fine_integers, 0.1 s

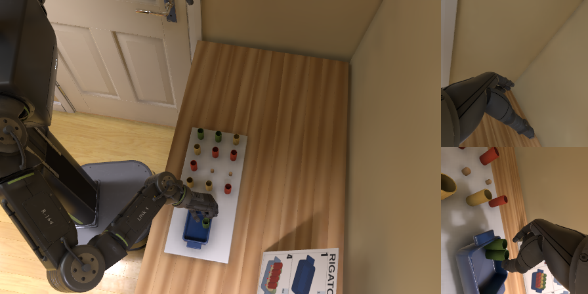R 481 -295 83, 12 -47 -88, 98 19 4, 27, tips 12 12 105, 13 66 105, 6 37 59, -8 34 52, -18 34 47. L 506 135 530, 74 -57 -34, -54 -82 19, 81, tips 13 10 103, 18 -89 104, 3 -89 105, -11 -90 102, -24 -88 86. Camera 476 -567 1165, 6 42 -91, 100 -9 2
48078,-29503,8269,17303,20751,-4007,2659,1236,1234,10451,1270,6629,10549,581,3678,5930,-821,3442,5242,-1792,3375,4669,50563,13548,53015,21881,-5069,14279,8060,1267,1031,10331,1772,-8900,10427,334,-8949,10526,-1054,-9013,10209,-2363,-8791,8572

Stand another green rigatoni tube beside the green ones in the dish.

49250,-24250,9705,15619,21767,-3571,2995,1242,964,10424,1273,6741,10546,482,3684,6189,-824,3446,5407,-1781,3376,4731,50573,13574,53011,21876,-5069,14288,8060,1267,1031,10331,1773,-8900,10427,334,-8949,10526,-1054,-9013,10209,-2363,-8791,8572
